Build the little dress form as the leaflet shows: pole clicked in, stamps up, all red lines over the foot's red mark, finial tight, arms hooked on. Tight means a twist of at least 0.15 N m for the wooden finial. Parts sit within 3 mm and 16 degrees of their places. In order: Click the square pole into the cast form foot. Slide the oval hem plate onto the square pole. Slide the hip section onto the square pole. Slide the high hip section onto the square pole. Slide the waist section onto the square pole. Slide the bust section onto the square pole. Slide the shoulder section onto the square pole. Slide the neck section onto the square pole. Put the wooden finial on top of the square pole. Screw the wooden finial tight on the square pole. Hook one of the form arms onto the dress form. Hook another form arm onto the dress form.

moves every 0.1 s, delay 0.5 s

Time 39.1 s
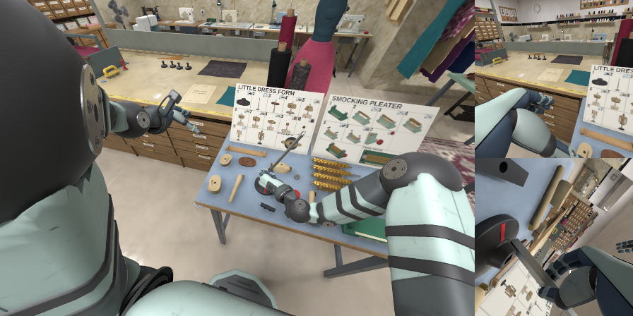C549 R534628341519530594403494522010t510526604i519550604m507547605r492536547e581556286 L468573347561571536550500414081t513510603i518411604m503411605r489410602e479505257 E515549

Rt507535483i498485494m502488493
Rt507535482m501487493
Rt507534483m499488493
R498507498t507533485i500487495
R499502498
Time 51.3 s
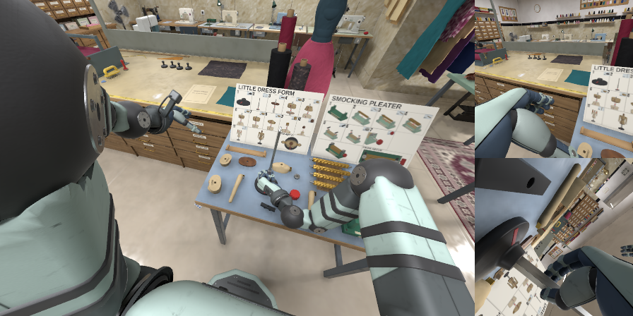C549 R534631341527520594404496528008t507526604i519547604m505547605r492536547e573565290 L469573347561571536550500414081t513510603i518411604m503411605r489410602e479505258 E515549

Rt508523492i499493497m496489495
R501498499t507522492
hold
Ri499492497
Rt503511497i499496499m500493497
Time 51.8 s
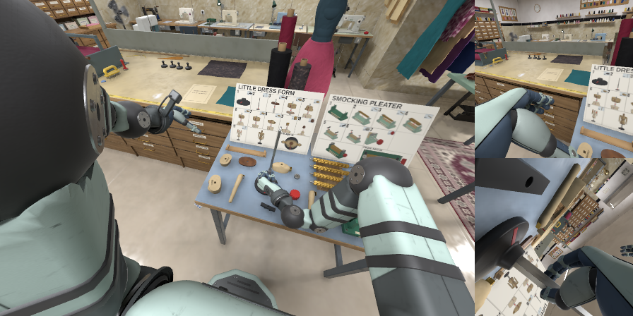C549 R534631341527521594404496528008t508527604i519547605m508547605r492536547e572563290 L469573347561571535550500414081t513510603i518411604m503411605r489410602e479505258 E515549

Rt499500500i499500500m501500500
Rt500499500i500501500
Rm500501500
Rt500500499i500501500
Rt500499500i500501500m500501500
Rt500495500i500505500m500505500
Rt502494500i500508500m499509499r500499504
Rt503497500m499507499r500497505
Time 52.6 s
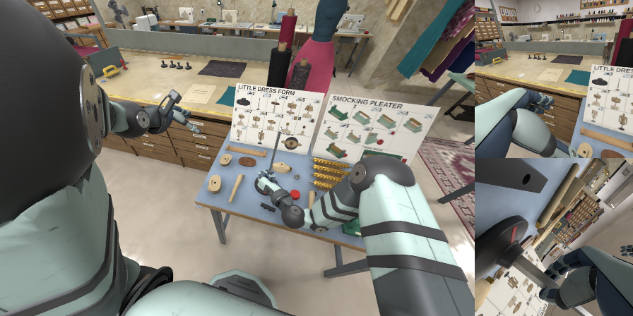C549 R534630341527521594404496529012t509525604i520549605m506550606r492536547e571562289 L468573347561571535550500414081t513510603i518411604m503411605r489410602e479505257 E515549

Ri500503500r500498506
Rt502501500r500499505
Rm500499500
Rr500500502
Rt501500500
hold
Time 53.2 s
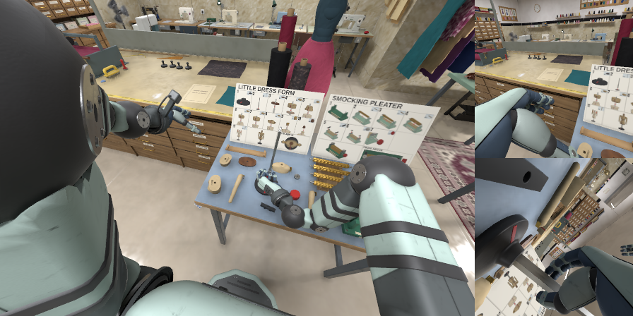C549 R534630341527521594404496529025t511520604i519557605m505558605r492534551e571562289 L468573347561571535550500414081t513510603i518411604m503411605r489410602e479505257 E515549

hold
Lm500501500
Li498500500m500513500r500507501
Li497500500m500540488r500532497
Li496500500m501546471r501553476
Li497500500m502535461r502546460
Lm502515469r501523459
hold
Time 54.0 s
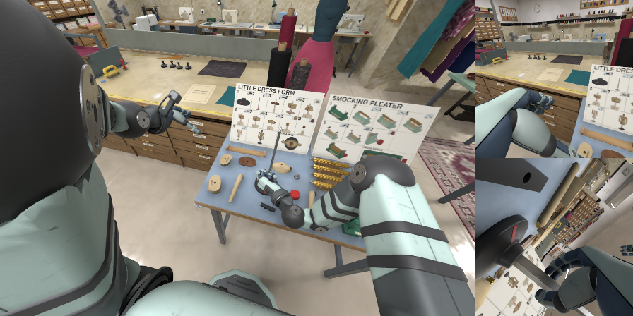C549 R534630341527521594404496529024t513521604i519557605m505557605r492534555e571562289 L468573347561571535550500414081t513510603i517411604m503414605r489411602e479505257 E515549

Lr501499491
Lr501499497
R499498497498500501500t500496500i500505500m500505500 L500502500500501500500t500497501i500503501
R498495493495500502500t500492500i500508500m500508500 L500506503500502501500t500495501i500504501r500500499
R496491487491500503500t500490500i500510500m500510500 L500512506500504502500t500496501
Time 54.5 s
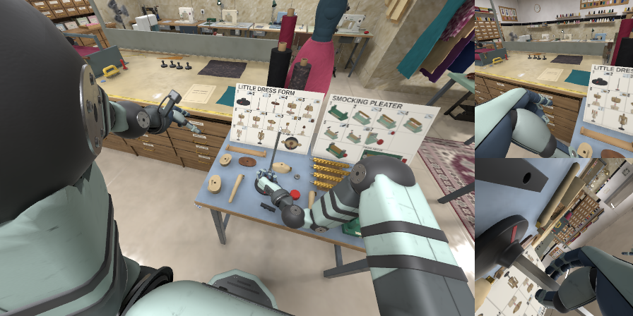C549 R534630341527521594404496529024t513521604i519557605m505557605r492534555e571562289 L468573347561571535550500414061t513510603i513411604m505463565r491467561e479505257 E515549

R495488483487499504500t500493500 L500517508499505502500t500496501i500505501
R494484479485499505500 L501521510499505502500t500495498i500505498
R494480475485499505500 L503524512499505502500t500493501i500507501
R505484479488503505500 L505525513499506503500t500480501i500519501m500500498r500500498
R525494491493509506500 L508525513500507503500t499500498i499500498m499500500r500501500
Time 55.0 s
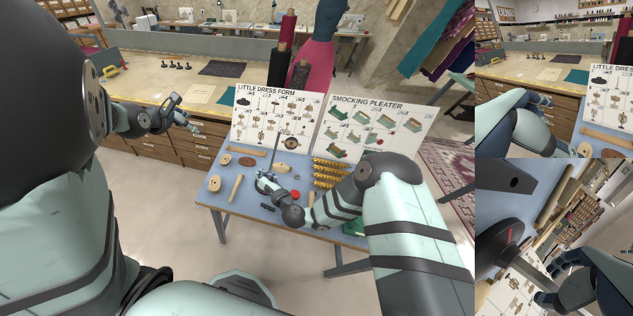C549 R534629339527526593404496529035t512516604i519563605m505563605r492534555e571559289 L468575348561571534548500413055t513507604i513415605m505463562r492466556e478505259 E515549

R536502502496514508500 L512524512500507503500t500493500i500506500m500500499r500500499
R537504508498516509500e522505496 L517521511499508503500t501487499i501511499m500500497r500500498
R532502510498516510500 L520517509499508504500t500506498i500494498m500500501r500500501
R527501509498516512500 L523512506499508503500r500500501
R522499508498515513500 L525508503500509503500
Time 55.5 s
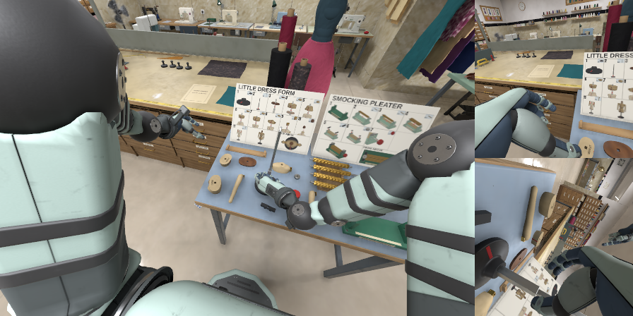C549 R536622329527550583406494534045t512511604i519568605m505568605r492534555e575534278 L471588355561575525538500407033t513492605i513430606m505463561r492466555e473509275 E515549

R520497509497514513500 L527505501500509503500e506505504
R517494511497513514500 L529505501499509503500e505504502
R514493510497513515500 L529504501500508503500e504503502
R512492510497513515500 L528506500500508503500e502503504
R510491510497512515500 L528507499500508503500e498503506
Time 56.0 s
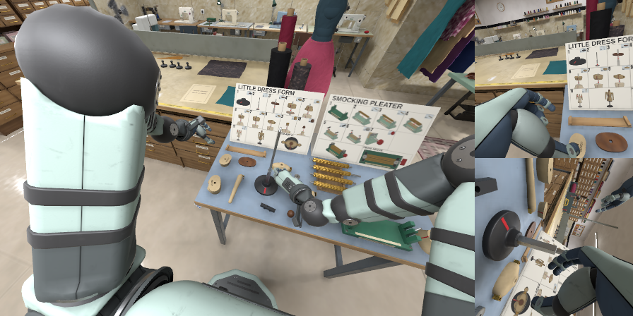C549 R551624333537559572420481557045t512511604i519568605m505568605r492534555e582535275 L479597359560578516525500403042t513498603i513423603m505463562r492466555e474513282 E515549

R508490509497511516500 L526510499500508502500e496504509
R507489508497510516500 L525513500500508502500e499508512
R506488508497510516500 L522517501500508502500
R506487508497510517500 L520520501500508502500
R505486507497510517500 L517523501500508502500
